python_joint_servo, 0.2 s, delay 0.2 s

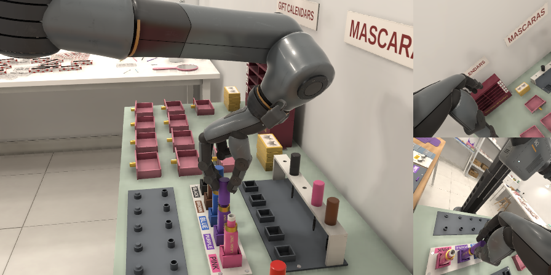R joints 60 59 -63 68 114 -103 -124, 541 -336 117, -1 0 -100, -81 58 1, 10, tips 17 32 123, 24 58 124, 6 59 125, -14 43 56. L joints 67 62 -41 127 63 -98 70, 543 113 391, 0 0 -100, -100 0 0, 96, tips 17 13 122, 29 -106 123, 6 -107 125, -18 -107 121. Torso joints 715. Base. Camera 442 -925 448, 11 91 -39, 99 -12 0
right.servo_j([1.048, 1.032, -1.091, 1.185, 1.995, -1.800, -2.158])
right.gripper.move(0.010)
right.move_thumb(0.017, 0.032, 0.123)
right.move_index(0.024, 0.058, 0.124)
right.move_middle(0.006, 0.059, 0.125)
right.move_ring(-0.014, 0.043, 0.056)
left.servo_j([1.166, 1.075, -0.721, 2.210, 1.098, -1.710, 1.222])
left.gripper.move(0.096)
left.move_thumb(0.017, 0.013, 0.122)
left.move_index(0.029, -0.106, 0.123)
left.move_middle(0.006, -0.107, 0.125)
left.move_ring(-0.018, -0.107, 0.121)
torso.move(0.715)
base.move(0.000, 0.000, 0.000)

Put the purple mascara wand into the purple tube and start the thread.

right.servo_j([1.035, 1.054, -1.100, 1.194, 2.030, -1.731, -2.092])
right.gripper.move(0.000)
right.move_thumb(0.017, 0.043, 0.120)
right.move_index(0.025, 0.054, 0.123)
right.move_middle(0.006, 0.050, 0.121)
right.move_ring(-0.013, 0.043, 0.057)
left.servo_j([1.166, 1.072, -0.725, 2.207, 1.095, -1.709, 1.221])
